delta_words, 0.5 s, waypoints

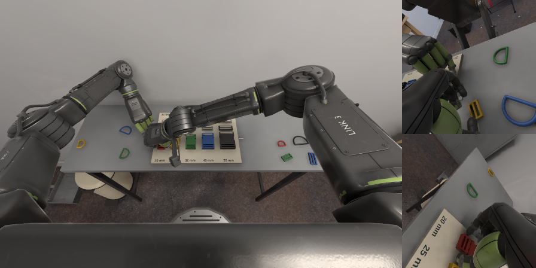R -153 543 292, 0 97 24, -100 0 0, 20, tips 14 22 124, 15 71 125, 7 43 68, -10 41 60, -22 40 54. L -242 551 380, 1 100 -3, -48 3 88, 23, tips 17 -20 106, 17 -73 107, 6 -43 75, -10 -40 66, -21 -39 60. Base. Head 0 57. Camera 569, 0 84 54, 100 0 0

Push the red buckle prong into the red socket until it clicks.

R right 4 near 22 tipnear 1 cw 5 close 1t501501500i500500500m499501507r500500504l501499504 L open 1t500500500i500500500m500500500r500500500l501500499
